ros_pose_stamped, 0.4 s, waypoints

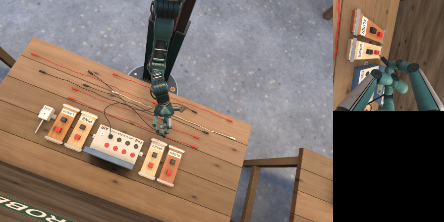R 521 193 203, 81 32 -49, 57 -30 76, 16, tips 0 30 106, 8 5 149, -8 5 149. Base. Camera 728 119 1194, -31 5 -95, -34 93 16
pose: {position: {x: 0.5206, y: 0.1929, z: 0.2027}, orientation: {x: 0.648, y: 0.568, z: 0.477, w: 0.171}}
gripper: {position: 0.0158}
thumb: {thumb_x: 0.0000, thumb_y: 0.0297, thumb_z: 0.1061}
index: {index_x: 0.0080, index_y: 0.0046, index_z: 0.1491}
middle: {middle_x: -0.0084, middle_y: 0.0048, middle_z: 0.1494}
base: {forward: 0.0000, left: 0.0000, turn_left: 0.000}

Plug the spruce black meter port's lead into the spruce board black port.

pose: {position: {x: 0.6076, y: 0.2030, z: 0.1701}, orientation: {x: 0.554, y: 0.693, z: 0.375, w: 0.269}}
gripper: {position: 0.0006}
thumb: {thumb_x: 0.0000, thumb_y: 0.0298, thumb_z: 0.1060}
index: {index_x: -0.0035, index_y: -0.0011, index_z: 0.1415}
middle: {middle_x: 0.0028, middle_y: -0.0003, middle_z: 0.1431}
